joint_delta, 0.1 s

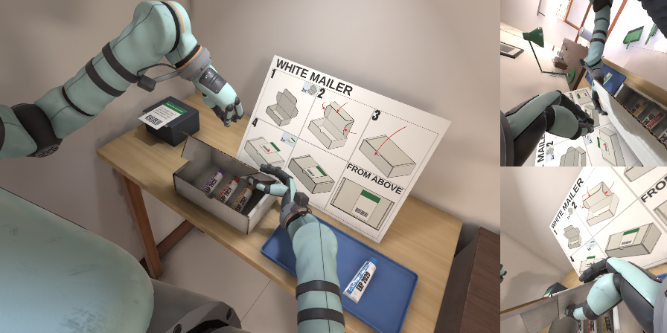R joints 10 15 -17 92 93 -31 39, 493 -59 896, 15 99 2, 96 -14 -23, 45, tips 12 10 104, 18 66 105, 5 69 105. L joints 50 20 -23 101 92 -108 -14, 491 21 1014, 35 -2 -93, 11 99 2, 0, tips 12 -35 104, 18 -42 105, 3 -42 105. Torso joints 290. Base. Camera 38 -202 1384, 67 24 -70, 40 -91 7

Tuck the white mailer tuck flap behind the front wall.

R499501499500495500503501t501500500i500501500m498499500 L527452468463490508531500t501496499i500502499m500501500 B500500500
